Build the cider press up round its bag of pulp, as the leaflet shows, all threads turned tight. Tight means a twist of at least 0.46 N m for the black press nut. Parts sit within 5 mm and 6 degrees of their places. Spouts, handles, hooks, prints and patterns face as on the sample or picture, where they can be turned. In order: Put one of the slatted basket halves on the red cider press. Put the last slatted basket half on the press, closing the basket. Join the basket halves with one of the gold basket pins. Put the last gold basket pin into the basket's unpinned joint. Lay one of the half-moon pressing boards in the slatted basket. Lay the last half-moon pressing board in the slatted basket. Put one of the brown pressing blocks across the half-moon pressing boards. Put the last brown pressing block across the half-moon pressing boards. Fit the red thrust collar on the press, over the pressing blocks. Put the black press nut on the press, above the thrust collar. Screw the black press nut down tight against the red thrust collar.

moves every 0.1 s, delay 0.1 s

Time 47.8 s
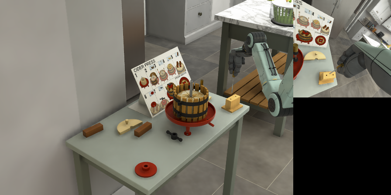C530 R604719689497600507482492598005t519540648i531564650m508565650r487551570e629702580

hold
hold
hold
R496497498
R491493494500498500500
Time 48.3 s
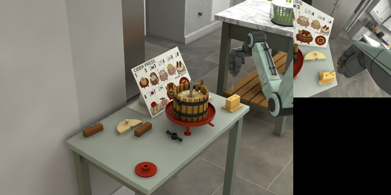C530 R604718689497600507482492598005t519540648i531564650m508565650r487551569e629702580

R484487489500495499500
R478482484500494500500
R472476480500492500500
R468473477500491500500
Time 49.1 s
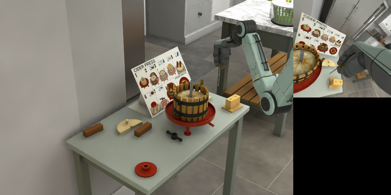C530 R581699673496600507461492592005t519540648i531564650m508565650r487551569e622701581

R464473475499490500500
R463475474499489500500
R462480473499489501500
R461487472499489501500
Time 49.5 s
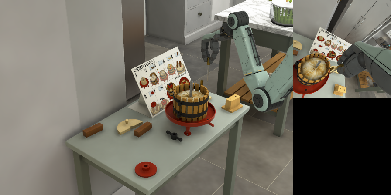C530 R566689664495600507448492585005t519540648i531564650m508565650r487551569e614698585

R460494471500488500500
R459500471500488500500
R459507472499488500500
R462512474499489501500
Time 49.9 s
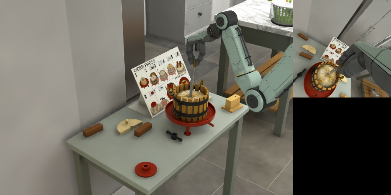C530 R546687650494600505433492574005t519540648i531564650m508565650r487551569e606697583

R468516477500491501500
R475516482500493501500
R483513488500495501500
R490507493500497501500
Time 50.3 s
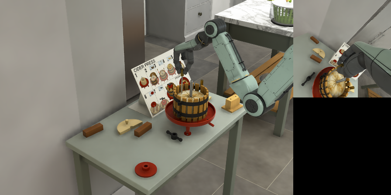C530 R533693642494600504424492565005t519540648i531564650m508565650r487551569e603698578

R496503497
R499501499500499500500
hold
hold
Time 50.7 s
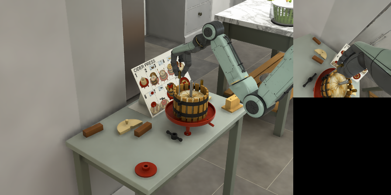C530 R531695640493600504422492562005t519540648i531564650m508565650r487551569e603699576

R500503500
R501506500
R501510499
R501512498
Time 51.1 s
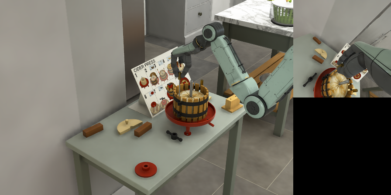C530 R531696640493600504422492563005t519540648i531564650m508565650r487551569e604699576

R500510499
R500508500
R500507500
R500507500
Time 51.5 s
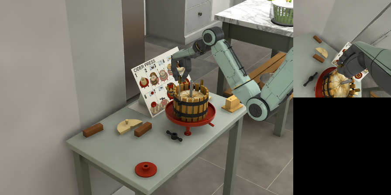C530 R531701640493600504422492562005t519540648i531564650m508565650r487551569e606701573

R500506500
R500505500
hold
hold
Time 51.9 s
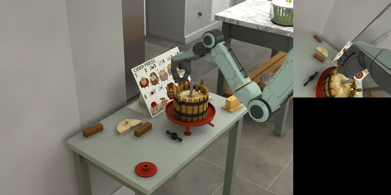C530 R531703640493600504422492563005t519540648i531564650m508565650r487551569e607701572

hold
R501505500t501510497i499495498m499496498
R501512500t501513497i499494498m499495498r500500499
R500521499
R500526499
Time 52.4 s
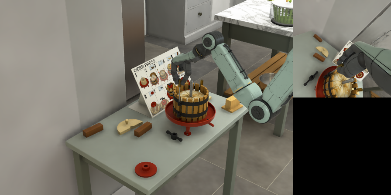C530 R531706640493600504422492563004t519541648i531564650m508565649r487551569e608702571

R500524500i498493498m500494497r500500499
R500519500
R500516500
R500514500
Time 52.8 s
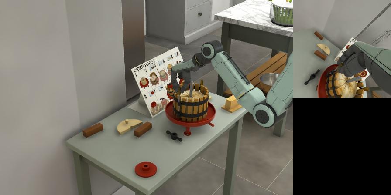C530 R531716640493600504422492563003t519542648i532564651m508565650r487551568e612704567

R500513500
R500513500
R500511500
R500509500
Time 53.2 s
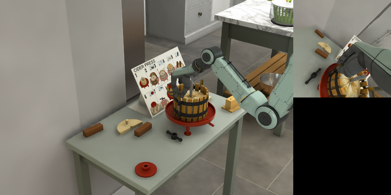C530 R531722640493600504422492563003t519542648i532563651m508565650r487551568e613705565

R501506500
R501504499
hold
hold
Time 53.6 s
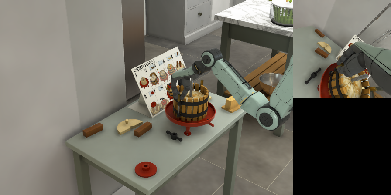C530 R531724640493600505422491562003t519542648i532563651m508564649r487551568e614705564

R500502500
R501500500t501509497i498495498m500497499
Rt500503499i499498499m500499499
R500500500t500499500i500501500m500500499
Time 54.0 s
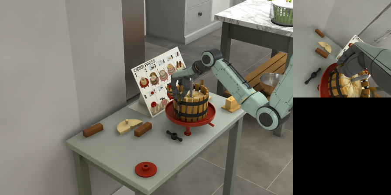C530 R531724640493600505422492562003t519542648i532563651m508564649r487551568e614705565

Rm500501500
Rt500499500i500501500
Rt500499500i500501500m500501500
Rt500497500i500503500m500504500
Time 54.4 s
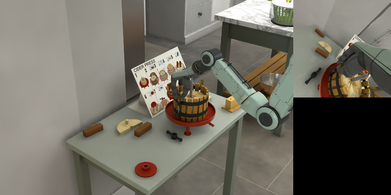C530 R531724640493600504422492563006t519540649i532565651m508565649r487551568e614705565

Rt500494500i500508499m500510500r500499503
Rt500492500i499513499m500512501r500498507
Rt500495500i499510499m500508501r500498509
Rt501499500r500498508
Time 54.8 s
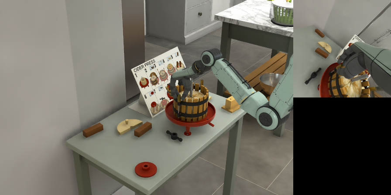C530 R531724640493600504422492563020t519534649i532572650m508574649r487550570e614705565

Rt501502500i500501500r500499505
Rt501503500r500500503
Rt500502500
Rr500500501
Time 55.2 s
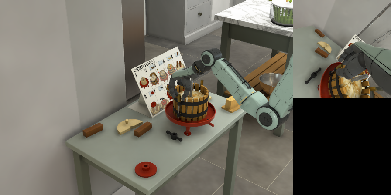C530 R531724640493600504422492563024t520534649i531578650m508577650r487549579e614705565

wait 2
R500495499
R500488499t500498500i500502500m500502500
R498480498499496500500
R495476496499491500500m500502500
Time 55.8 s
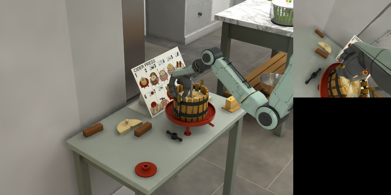C530 R531722640493600504422492563024t520534649i531578650m508577650r487548580e613705565

R490482493500481499500
R486493488500472498500
R483503487499469498500
R483513486499468499500
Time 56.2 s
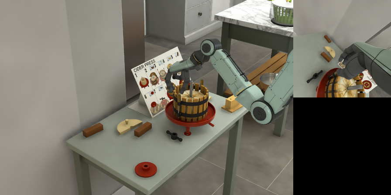C530 R527714636494600502408494539028t519533649i531580650m508579650r487548580e609702572

R483526486500467499500
R483536486500467499500
R483541485500468499500
R483542485501468499500
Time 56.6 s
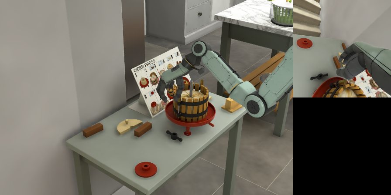C530 R519724630496600500400496491028t519533649i531580650m508579650r487548580e604698578

R484539486501470499500
R486535487500473499500
R487531489500475499500
R488528490501478500500
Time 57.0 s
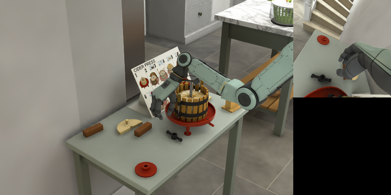C530 R512742625499600499414499448028t519533649i531580650m508579650r487548580e595692583

R489525491501480500500
R493519493501485499500
R495512495500490500500
R498506498500495500500
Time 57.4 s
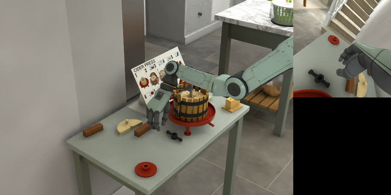C530 R507753621500600500434500425028t519533649i531580650m508579650r487548580e585684589

hold
hold
hold
B503500500
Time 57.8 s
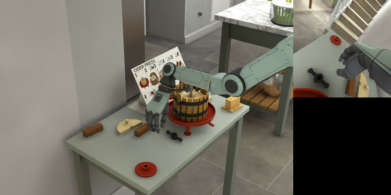C530 R507754620500600500437500422028t519533649i531580650m508579650r487548580e584682590

B512500500
R500501500 B524500500
B536500500
B545500500
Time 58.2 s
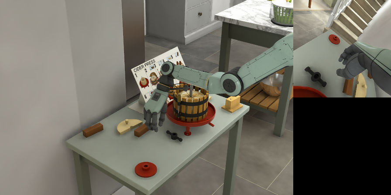C530 R504754623500600500437500422028t519533649i531580650m508579650r487548580e580683593

B551500500
B554500500
B554500500
B550500500
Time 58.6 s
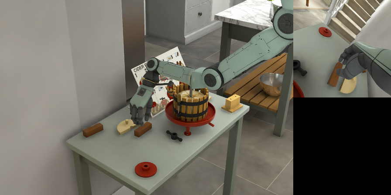C530 R486754637500600500437500422028t519533649i531580650m508579650r487548580e563683606

B544500500
B535500500
B523500500
B510500500
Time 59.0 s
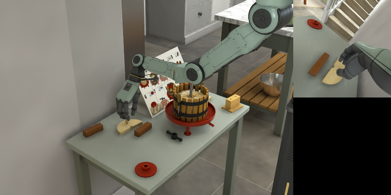C530 R471755650501600500437500422028t519533649i531580650m508579650r487548580e548682619

hold
hold
hold
hold
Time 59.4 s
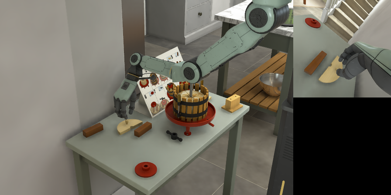C530 R469754651500600500437500422028t519533649i531580650m508579650r487548580e546682620

R498504501
R499507501
R498511501
R497515502
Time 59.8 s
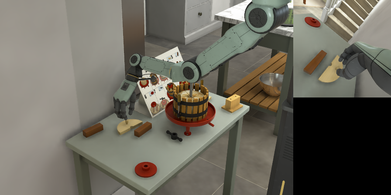C530 R469756651500600500437500422028t519533649i531580650m508579650r487548580e545682621

R497516502
R499516501
R500512500
R500508499
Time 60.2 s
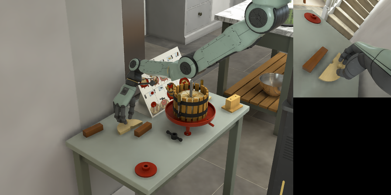C530 R468763652501600500437500422028t519533649i531580650m508579650r487548580e542677624

hold
hold
Rt500502500i500499500m500498500
Rt500506500i500496500m500495500
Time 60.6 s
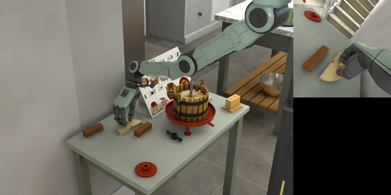C530 R468765652500600500437500422028t519533649i531580650m508579650r487548580e541676624

hold
Rt500505500i500496500m500495500
Rt500504500i500495500m500495500
Rt500504500m500495500
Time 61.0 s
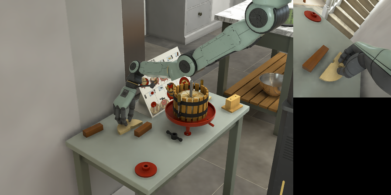C530 R468765652500600500437500422018t520538649i531576650m508574650r487548580e541676624

Rt500504500i500495500m500495500
Rt500505500i500495500m500495500
Rt500505500i500495500m500495500
Rt500502499i499499499m500499499
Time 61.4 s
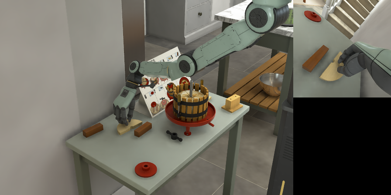C530 R468765652500600500437500422008t520542649i531571650m508569650r487548580e541676624

Rt500507497i499498498m500498498r500500498
Rt501512496i498496498m500496497r500500496
Rt501513496i499494499
Ri499494499m500495498r500500496
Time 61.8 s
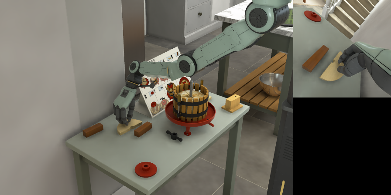C530 R468765652500600500437500422006t520544648i531570649m508568649r487548578e541676624

R500497500t501511497i499493498r500500497
R500494501r500500497
R500489501r500501497
R500481500
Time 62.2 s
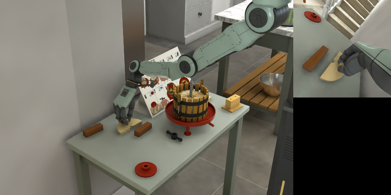C530 R468764652500600500437500422005t520544648i531570650m508567649r487548573e542677624

R500476499t501511496r500501497
R500479499
R501486500r500501497
R501493500
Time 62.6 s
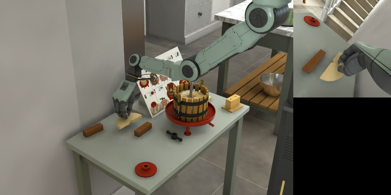C530 R468755652500600500437500422005t520544648i531570650m508567649r487550570e545681621

hold
Rr500502499
hold
hold
R500496500e499495501
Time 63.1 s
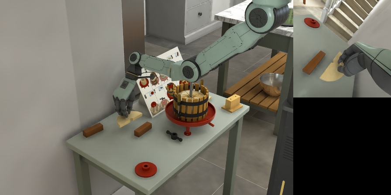C530 R468753652500600500437500422005t520544648i531570650m508567649r487552568e545681621

R500490500e499488501
R500482500e499482501
R500477500e500479500
R500472500e500479500
